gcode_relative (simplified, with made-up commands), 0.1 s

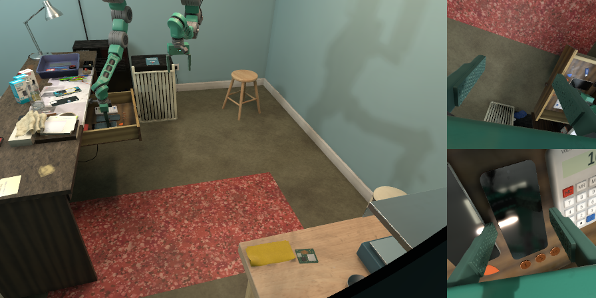R 261 -332 26, -26 -6 -96, -94 -20 27, 79. L 431 170 430, 0 0 -100, 26 -97 0, 104. Base. Camera 2023 264 1058, -80 9 -60, 8 100 5

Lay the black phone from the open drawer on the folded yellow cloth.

T1 G91 G1 X-1.4 Y0.0 Z-3.3 A0.9 B-3.3 C0.0 S79.0
